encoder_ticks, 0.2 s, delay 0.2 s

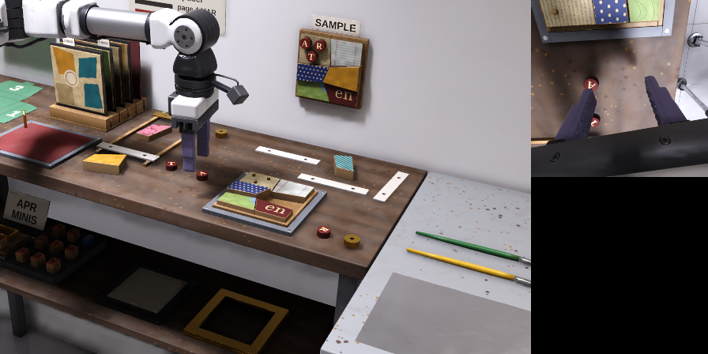R joints -34 85 89 115 94 92 -8, 653 -179 65, 0 -2 -100, -95 -31 0, 59. Torso joints 623. Camera -239 -882 592, 76 47 -44, 55 -83 5
1657,3020,3065,3353,3117,3090,1951,59,623

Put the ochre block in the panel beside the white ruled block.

1415,3023,3078,3484,3117,3089,1976,59,623
